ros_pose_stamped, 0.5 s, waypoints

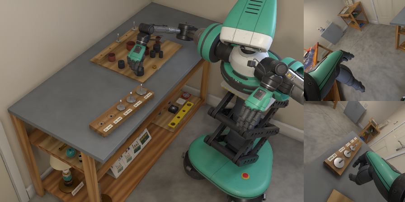R 401 -438 127, 7 0 -100, 94 33 6, 13, tips 15 27 124, 15 66 125, 7 45 71, -10 39 63, -21 39 57. L 441 250 308, 0 0 -100, -100 0 0, 96, tips 15 12 123, 21 -106 124, 4 -106 125, -13 -107 122, -28 -104 102. Base. Camera 1440 750 1337, -52 -54 -67, -73 69 1
right_pose: {position: {x: 0.4012, y: -0.4380, z: 0.1275}, orientation: {x: 0.577, y: 0.816, z: 0.020, w: 0.027}}
right_gripper: {position: 0.0129}
right_thumb: {thumb_x: 0.0151, thumb_y: 0.0275, thumb_z: 0.1241}
right_index: {index_x: 0.0153, index_y: 0.0663, index_z: 0.1255}
right_middle: {middle_x: 0.0066, middle_y: 0.0445, middle_z: 0.0709}
right_ring: {ring_x: -0.0097, ring_y: 0.0390, ring_z: 0.0628}
right_little: {little_x: -0.0215, little_y: 0.0391, little_z: 0.0566}
left_pose: {position: {x: 0.4406, y: 0.2497, z: 0.3082}, orientation: {x: 0.707, y: -0.707, z: 0.000, w: 0.001}}
left_gripper: {position: 0.0960}
left_thumb: {thumb_x: 0.0151, thumb_y: 0.0120, thumb_z: 0.1231}
left_index: {index_x: 0.0211, index_y: -0.1057, index_z: 0.1242}
left_middle: {middle_x: 0.0040, middle_y: -0.1062, middle_z: 0.1253}
left_ring: {ring_x: -0.0125, ring_y: -0.1069, ring_z: 0.1215}
left_little: {little_x: -0.0281, little_y: -0.1044, little_z: 0.1022}
base: {forward: 0.0000, left: 0.0000, turn_left: 0.000}

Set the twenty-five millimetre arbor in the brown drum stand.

right_pose: {position: {x: 0.3183, y: -0.6099, z: 0.1304}, orientation: {x: 0.681, y: 0.732, z: 0.010, w: 0.013}}
right_thumb: {thumb_x: 0.0152, thumb_y: 0.0270, thumb_z: 0.1239}
right_index: {index_x: 0.0153, index_y: 0.0658, index_z: 0.1254}
right_middle: {middle_x: 0.0066, middle_y: 0.0443, middle_z: 0.0738}
right_ring: {ring_x: -0.0097, ring_y: 0.0402, ring_z: 0.0657}
right_little: {little_x: -0.0213, little_y: 0.0391, little_z: 0.0590}
left_pose: {position: {x: 0.4407, y: 0.2498, z: 0.3082}, orientation: {x: 0.707, y: -0.707, z: 0.000, w: 0.000}}
base: {forward: 0.0001, left: 0.0000, turn_left: 0.000}
